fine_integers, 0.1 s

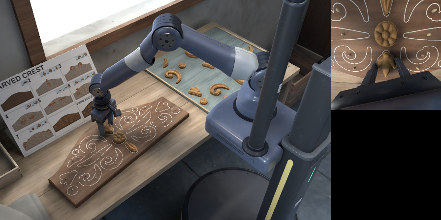R 465 416 41, 0 0 -100, -38 93 0, 51. Base. Camera -441 917 1136, 53 -48 -70, -67 -74 0
46463,41556,4050,6074,-30797,-32,5136,0,0,0

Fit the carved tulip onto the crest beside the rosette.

46448,41566,3962,6073,-30798,-5,6136,27,-23,-2
